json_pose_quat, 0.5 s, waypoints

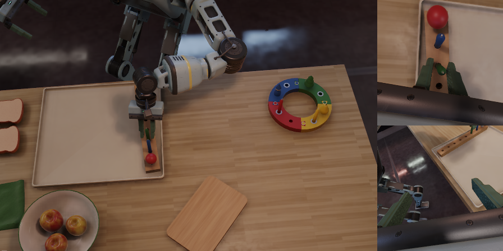R 440 -169 243, -11 82 -56, 99 15 2, 110. L 595 343 69, 39 15 -91, 36 -93 0, 25. Base. Camera 1291 867 1464, -48 -25 -84, -43 90 -2
{"right": {"position": [0.440, -0.169, 0.243], "rotation": [0.350, -0.572, -0.673, -0.313], "gripper": 0.110}, "left": {"position": [0.595, 0.343, 0.069], "rotation": [0.041, -0.961, -0.176, -0.211], "gripper": 0.025}, "base": [0.000, 0.000, 0.000]}

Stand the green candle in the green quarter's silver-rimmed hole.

{"left": {"gripper": 0.007}}
